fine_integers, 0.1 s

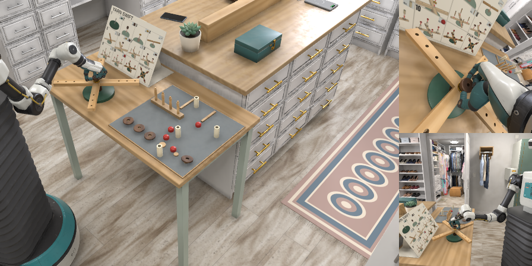R 516 -328 885, 0 1 -100, 55 -83 -1, 20, tips 16 23 106, 17 70 108, 7 45 62, -10 41 57, -22 41 51. Base. Camera -995 -1147 2088, 71 14 -69, 21 -98 2
51635,-32787,88471,-29990,-9078,8,1951,1642,2292,10640,1709,6981,10763,660,4504,6235,-1035,4129,5655,-2175,4122,5140,0,0,0

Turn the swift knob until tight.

51693,-32721,88447,-31356,-1846,7,431,1778,3025,10452,1898,6008,10467,660,4507,6223,-1039,4229,5603,-2149,4162,5091,-17,4,1
